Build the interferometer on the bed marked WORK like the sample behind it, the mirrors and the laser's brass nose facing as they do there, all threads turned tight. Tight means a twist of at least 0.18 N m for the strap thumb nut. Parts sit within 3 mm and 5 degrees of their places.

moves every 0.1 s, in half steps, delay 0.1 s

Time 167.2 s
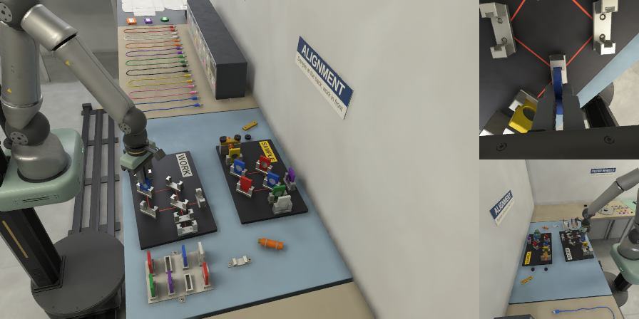C542 R438696437501600500457500410007e378571453

R500508500
R500508500
R500506500
hold
hold
R500500500
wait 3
R500500500500500500515
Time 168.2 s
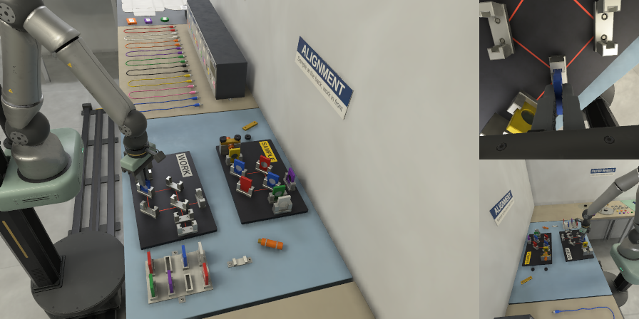C542 R438698437501600500457500410007e379571453

hold
hold
hold
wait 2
R501474497
R505452490
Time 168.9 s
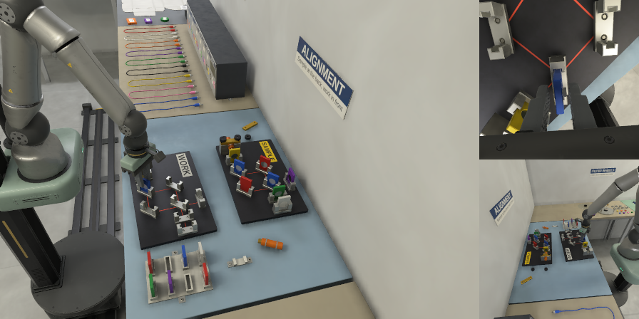C542 R438695437501600500457500410022e377571453

R516454459500508500500
R532468424500518500500
R539484407500526500500
R540496405500532500500
R541500402501534502500
